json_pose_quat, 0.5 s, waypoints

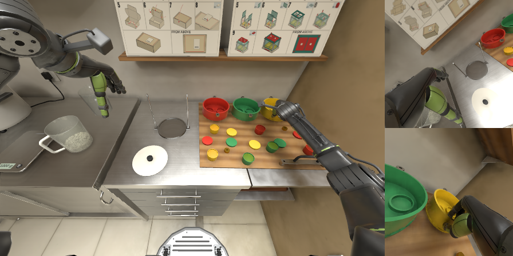R 685 -460 57, 33 -19 -93, 80 -47 38, 0, tips 15 35 124, 17 51 125, 6 44 68, -10 40 60, -21 40 55. L 433 229 317, 0 0 -100, -100 0 0, 96, tips 15 12 123, 21 -106 124, 4 -106 125, -13 -107 122, -28 -104 102. Base. Head 0 46. Camera 104 -1 542, 69 0 -72, 0 -100 0
{"right": {"position": [0.685, -0.460, 0.057], "rotation": [0.166, 0.851, 0.488, 0.097], "gripper": 0.000, "thumb": [0.015, 0.035, 0.124], "index": [0.017, 0.051, 0.125], "middle": [0.006, 0.044, 0.068], "ring": [-0.010, 0.040, 0.060], "little": [-0.021, 0.040, 0.055]}, "left": {"position": [0.433, 0.229, 0.317], "rotation": [0.000, -0.707, 0.707, 0.000], "gripper": 0.096, "thumb": [0.015, 0.012, 0.123], "index": [0.021, -0.106, 0.124], "middle": [0.004, -0.106, 0.125], "ring": [-0.013, -0.107, 0.122], "little": [-0.028, -0.104, 0.102]}, "base": [0.000, 0.000, 0.000], "head": [0.000, 0.800]}

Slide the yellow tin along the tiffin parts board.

{"right": {"position": [0.665, -0.460, 0.058], "rotation": [0.167, 0.851, 0.489, 0.097], "thumb": [0.016, 0.046, 0.120], "index": [0.019, 0.041, 0.121], "middle": [0.006, 0.044, 0.064], "ring": [-0.010, 0.041, 0.057], "little": [-0.021, 0.040, 0.052]}, "left": {"rotation": [0.001, -0.707, 0.707, -0.001]}}
